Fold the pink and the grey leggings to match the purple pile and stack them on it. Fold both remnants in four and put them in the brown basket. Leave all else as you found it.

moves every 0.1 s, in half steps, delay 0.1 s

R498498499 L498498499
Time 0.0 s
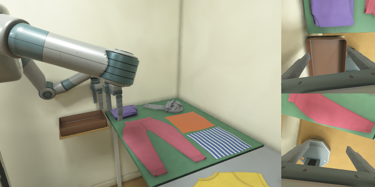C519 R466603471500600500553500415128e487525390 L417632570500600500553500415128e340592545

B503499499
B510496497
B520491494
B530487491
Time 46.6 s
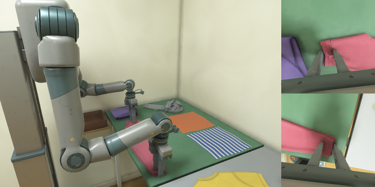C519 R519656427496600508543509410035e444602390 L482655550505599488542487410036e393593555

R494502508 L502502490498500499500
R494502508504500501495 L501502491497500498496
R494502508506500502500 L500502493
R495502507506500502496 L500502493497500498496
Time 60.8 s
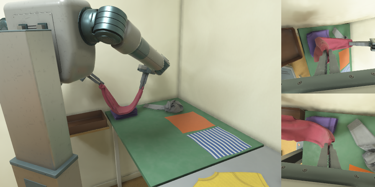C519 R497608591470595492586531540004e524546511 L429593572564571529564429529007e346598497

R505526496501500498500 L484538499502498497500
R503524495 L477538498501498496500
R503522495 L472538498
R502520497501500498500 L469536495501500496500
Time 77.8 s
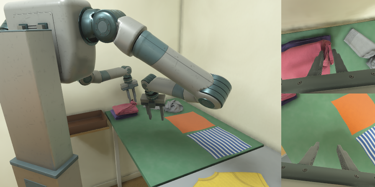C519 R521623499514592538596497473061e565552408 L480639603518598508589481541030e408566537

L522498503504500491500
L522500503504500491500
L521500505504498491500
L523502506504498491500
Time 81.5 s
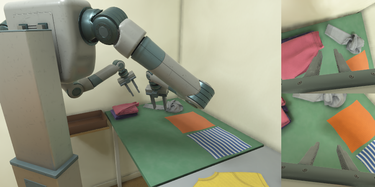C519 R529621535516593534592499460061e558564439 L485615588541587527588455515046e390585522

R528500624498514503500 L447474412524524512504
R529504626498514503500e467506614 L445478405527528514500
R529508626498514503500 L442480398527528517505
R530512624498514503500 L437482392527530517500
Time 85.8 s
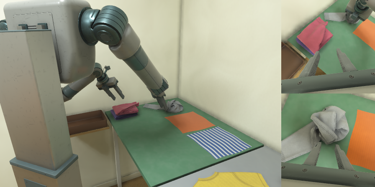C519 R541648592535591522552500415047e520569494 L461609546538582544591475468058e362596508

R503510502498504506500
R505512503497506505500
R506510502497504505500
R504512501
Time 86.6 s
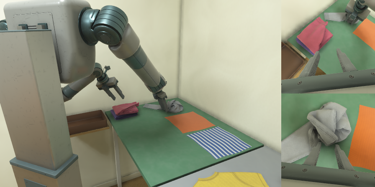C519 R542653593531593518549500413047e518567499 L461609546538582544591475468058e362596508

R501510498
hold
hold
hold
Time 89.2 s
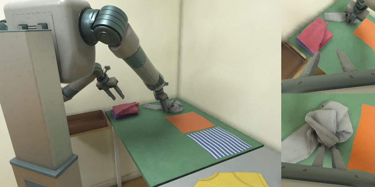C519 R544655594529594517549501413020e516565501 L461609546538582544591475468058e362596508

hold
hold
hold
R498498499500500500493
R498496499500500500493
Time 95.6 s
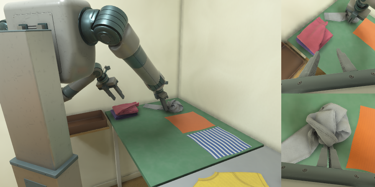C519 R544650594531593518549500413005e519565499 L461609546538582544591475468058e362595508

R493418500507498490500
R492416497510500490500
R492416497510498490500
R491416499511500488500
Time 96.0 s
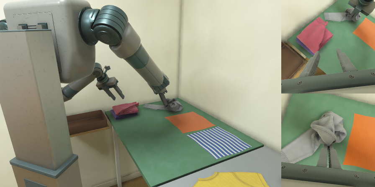C519 R543638594536591522550501413005e524566494 L461609546538582544591475468058e362595508

R491418499511500488500
R488422499511500488500
R490428498510500490500e519494491
R490440498509498491500
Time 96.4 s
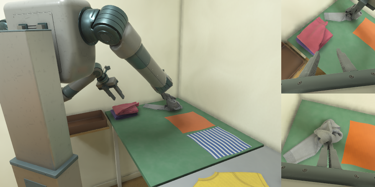C519 R542626594541587527550503414005e527567491 L461609546538582544591475468058e362595508

R491454499
R494470498503500495500
hold
hold
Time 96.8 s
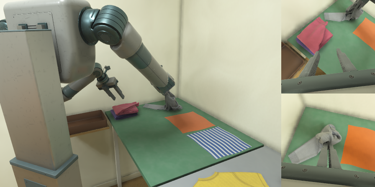C519 R541619594544585530551504414005e529566490 L461609546538582544591475468058e362595508

hold
hold
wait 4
R500478497502498497500
R500456497505496493500
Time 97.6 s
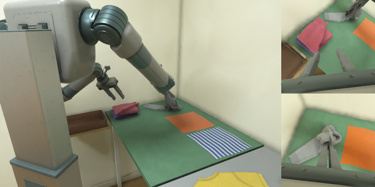C519 R540619594544585530550504414005e529566490 L461609546538582544591475468058e362595508

R500424497509494487500
R498400499513490482500
R498384499515490479500e532478496
R500376497513490478500
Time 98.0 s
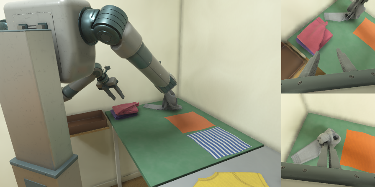C519 R541608594548580536554505416005e533565489 L461609546538582544591475468058e362595508

R500374497513490478500
R500372497513488478500
R498372499516488477500
R498372496518488478500e534470497
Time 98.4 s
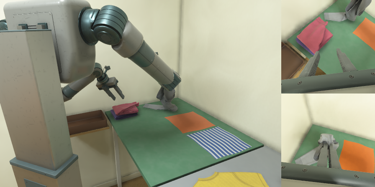C519 R541588594555571544559504420005e538560488 L461609546538582544591475468058e362595508

R497372493521488481500e536470494
R496372492522486479500e539468490
R495374489524486480500e537470489
R494374488524486480500
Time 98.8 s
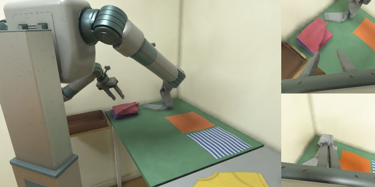C519 R541569593558559556566506425005e544556487 L461609546538582544591475468058e362595508

R493382485523486482500
R493392485520488482500
R495408487516490484500
R494428491512492489500
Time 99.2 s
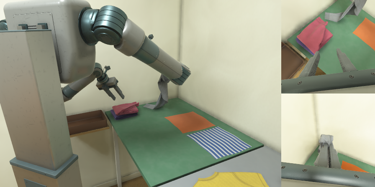C519 R540551591559546566572508431005e549552485 L461609546538582544591475468058e362596508

R496454492
R496476495505498496500
Re506492499
hold
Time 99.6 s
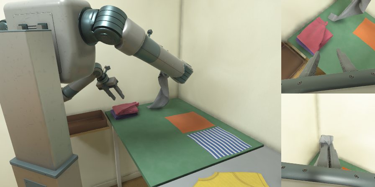C519 R540544590559541570574508433005e550551484 L461609546538582544591475468058e362595508

hold
hold
hold
hold
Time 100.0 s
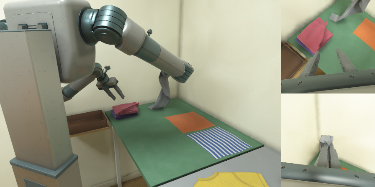C519 R540544590559541570574508433005e551550484 L461609546538582544591475468058e362595508

hold
hold
hold
hold
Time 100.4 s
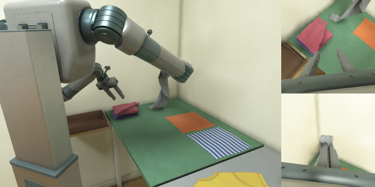C519 R540544590559541570574508433005e551550484 L461609546538582544591475468058e362595508

hold
hold
hold
hold
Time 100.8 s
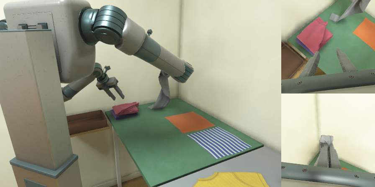C519 R540544590559541570574508433005e551550484 L461609546538582544591475468058e362595508

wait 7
R498478496502498497500
R499456494505494496500
R499426492509492491500
R496402488512488489500
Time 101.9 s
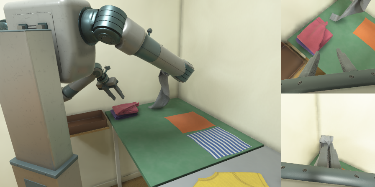C519 R540539590558538572575508435005e552548484 L461609546538582544591475468058e362595508

R493388485514486488500e528458498
R491380484515486486500e530454499
R488378486515486486500e527452504
R486378488515486486500e524452504
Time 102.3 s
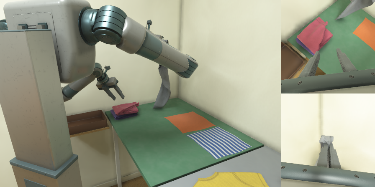C519 R539522588555529578580507441005e556542484 L461609546538582544591475468058e362595508

R482378490514484488500e523450506
R480380491514484488500e519452508
R476388488512484489500e520450507
R476396488511486491500
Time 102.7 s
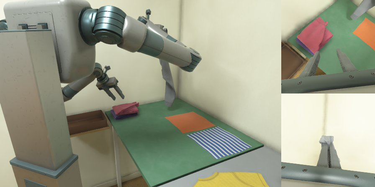C519 R537504587550520584585506448005e560534485 L461609546538582544591475468058e362595508

R476414488510488492500
R481432492509492494500
R485456494505494496500
hold
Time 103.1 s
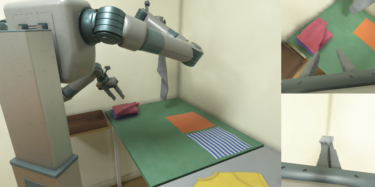C519 R534492585546514588588505453005e561529486 L461609546538582544591475468058e362595508

hold
R497496498
hold
hold
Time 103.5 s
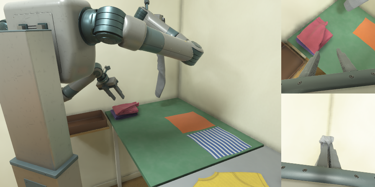C519 R534491585545514588589505454005e561528486 L461609546538582544591475468058e362595508

hold
hold
hold
hold
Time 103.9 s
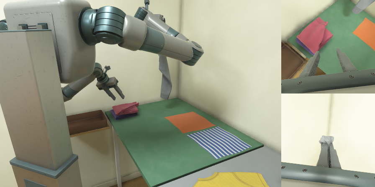C519 R534491585545514588589505454005e561528486 L461609546538582544591475468058e362595508

hold
hold
hold
hold
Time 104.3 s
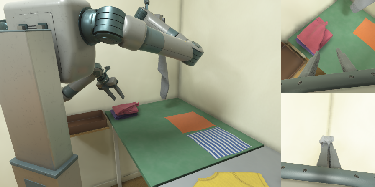C519 R534491585545514588589505454005e561528486 L461609546538582544591475468058e362595508

hold
hold
hold
B499501497
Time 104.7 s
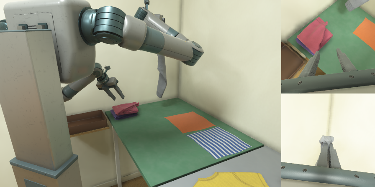C519 R534491585545514588589505454005e561528486 L461609546538582544591475468058e362595508

B496503487
B492507474
B488512460
B485515448
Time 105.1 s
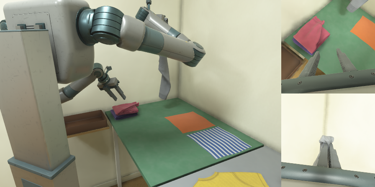C519 R541492575551514585585505448005e561528474 L465609541540582541589475462058e364596509

B482518438
L497498498 B479520431
B478522425
B478523422
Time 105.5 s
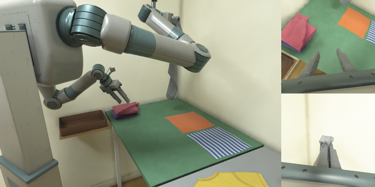C519 R555491543567514573573505432005e556528440 L474609524548582532580475445058e369596513

B478523422
B478522424
B480521428
B482519435
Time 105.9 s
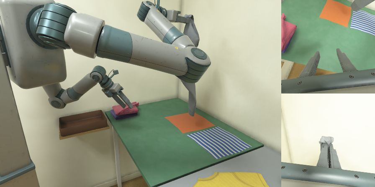C519 R563491504581514557557505418005e542528404 L481609504554582521566475429058e376595516

B484516445
B487512456
B491509469
B495505482
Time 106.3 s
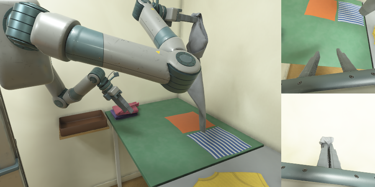C519 R564491480588514546545505411005e529529384 L482608491556582514556475421058e380595517

L499500502
hold
hold
hold
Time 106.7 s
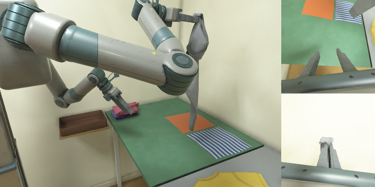C519 R565492478588514544544505410005e528529382 L483609490556582513555475420058e380595517

hold
hold
L497498500
hold
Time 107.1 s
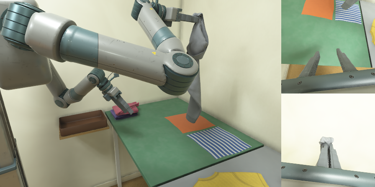C519 R564491478588514544544505410005e528528382 L482609490556582513555475420058e380596517

hold
hold
hold
hold
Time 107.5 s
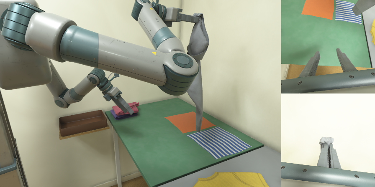C519 R565491478588514544544505410005e528528382 L483609490556582513555475420058e380595517

hold
hold
hold
hold
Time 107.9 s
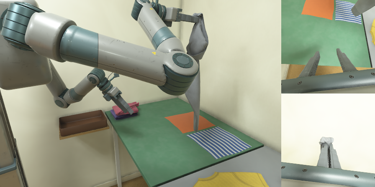C519 R565491478588514544544505410005e528528382 L483609490556582513555475420058e380595517

hold
hold
hold
hold
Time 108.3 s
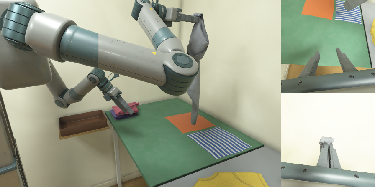C519 R565491478588514544544505410005e528528382 L483609490556582513555475420058e380595517

hold
hold
hold
hold
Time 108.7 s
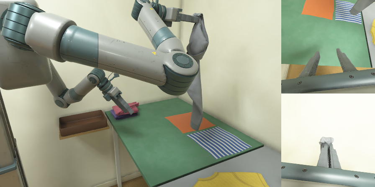C519 R565491478588514544544505410005e528528382 L483609490556582513555475420058e380595517

hold
hold
hold
hold
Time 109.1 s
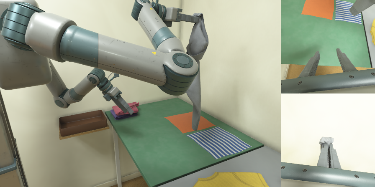C519 R565491478588514544544505410005e528528382 L483609490556582513555475420058e380595517

hold
hold
hold
hold
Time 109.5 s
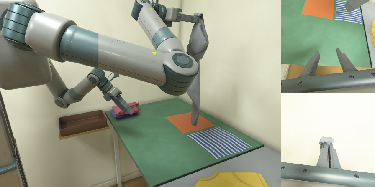C519 R565491478588514544544505410005e528528382 L483609490556582513555475420058e380595517

hold
hold
hold
hold
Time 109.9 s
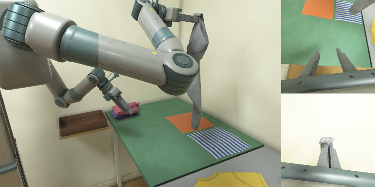C519 R565491478588514544544505410005e528528382 L483609490556582513555475420058e380595517

R495498504 L495494511502504497500
R491500506500498500500 L492488521506510492500
R485502511500498503500 L488480535510518485500
R480506515 L484472547515524481500
